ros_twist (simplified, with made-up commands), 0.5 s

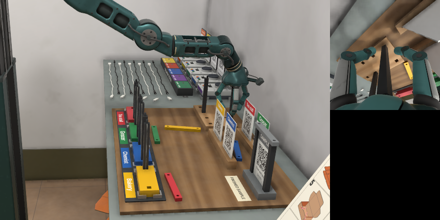R 697 29 94, 0 0 -100, -93 -36 0, 50, tips 0 -33 152, 29 17 153, -29 17 152. Base. Camera 202 -1348 633, 16 92 -36, 99 -16 5

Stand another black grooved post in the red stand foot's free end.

twist: {linear: {x: 0.001, y: -0.002, z: -0.014}, angular: {x: 0.01, y: -0.02, z: -0.02}}
gripper: {position: 0.016}
thumb: {thumb_x: 0.000, thumb_y: 0.025, thumb_z: -0.001}
index: {index_x: -0.015, index_y: -0.008, index_z: -0.002}
middle: {middle_x: 0.021, middle_y: -0.013, middle_z: -0.001}
cmd_vel: {linear: {x: 0.000, y: 0.000}, angular: {z: 0.000}}
